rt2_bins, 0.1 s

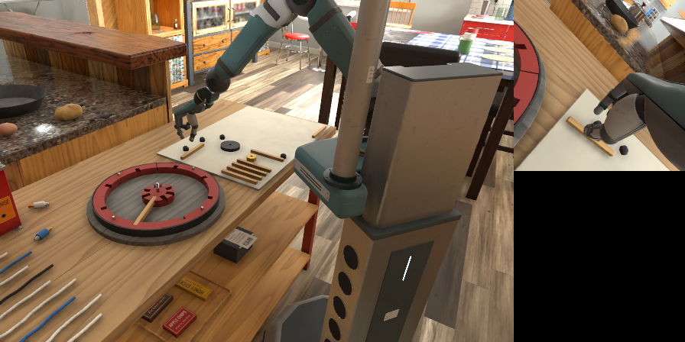R 486 415 90, 0 0 -100, 74 68 0, 11, tips 15 28 124, 15 65 126, 6 44 74. Base. Camera -662 643 617, 80 -34 -49, -37 -93 5

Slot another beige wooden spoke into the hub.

0 130 126 117 127 128 128 224 128 128 128 128 128 128 128 128 128 128 128 128
